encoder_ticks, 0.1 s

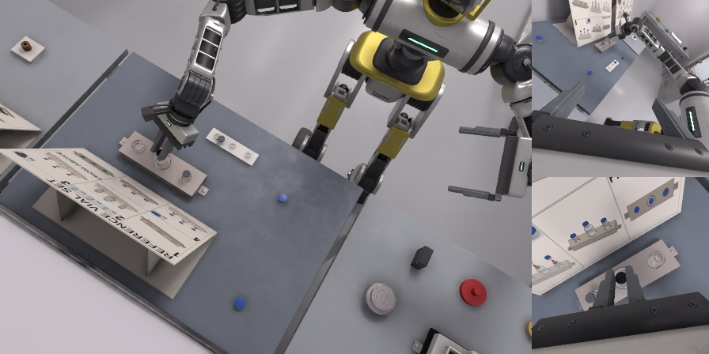R joints 64 61 -57 83 -126 72 43, 580 -457 98, 51 -22 -83, -40 -91 0, 18. L joints 58 48 -14 110 -62 88 0, 392 150 340, 8 -89 -45, -89 -26 36, 110. Torso joints 385. Base. Camera 920 -131 1088, -38 -6 -92, -43 89 12
2774,2747,1397,2991,619,2870,2536,18,2703,2595,1884,3296,1343,3045,2048,110,385,0,0,2048

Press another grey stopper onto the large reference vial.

2771,2748,1396,2991,618,2866,2538,14,2703,2595,1884,3296,1343,3045,2048,110,385,0,0,2048
